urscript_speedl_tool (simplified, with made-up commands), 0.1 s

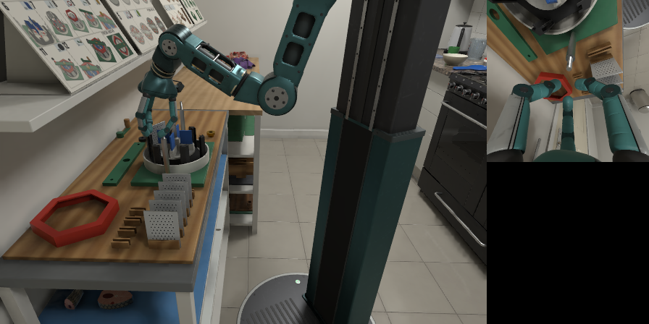R -242 325 792, -21 96 -21, 56 -6 -82, 27, tips 0 -22 152, 19 11 153, -19 11 152. Base. Camera 527, 0 47 88, 100 0 0

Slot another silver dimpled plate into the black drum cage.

speedl(in_tool([0.061, 0.191, 0.110, 0.21, 0.17, -0.72]), a=5)
rq_move(208)
set_thumb([0.000, 0.000, 0.000])
set_index([0.000, 0.000, 0.000])
set_middle([0.000, 0.000, 0.000])
set_base([0.000, 0.000, 0.00])
